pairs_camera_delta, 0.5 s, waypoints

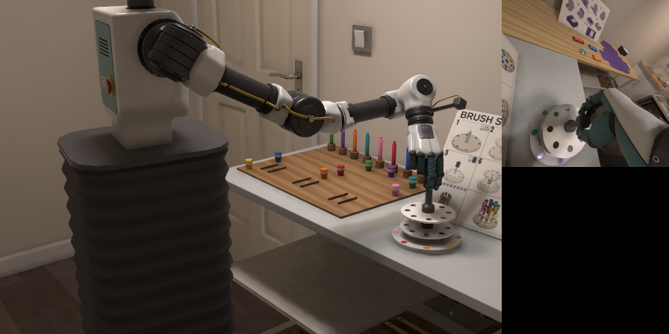R 426 36 1535, 3 95 32, 0 32 -95, 22, tips 14 28 124, 25 64 126, 6 65 125, -10 42 56, -22 41 51. Base. Camera 691, -3 -95 -32

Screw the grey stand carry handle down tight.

position x=+0 y=+0 z=+0 rotation rx=-0.7 ry=-24.3 rz=-8.0 grip=+9 thumb thumb_x=-1 thumb_y=-6 thumb_z=+0 index index_x=+0 index_y=+5 index_z=+0 middle middle_x=+0 middle_y=+5 middle_z=+0 ring ring_x=+0 ring_y=-1 ring_z=+0 little little_x=+0 little_y=-1 little_z=+0 | base forward=+0 left=+0 turn_left=+0.0
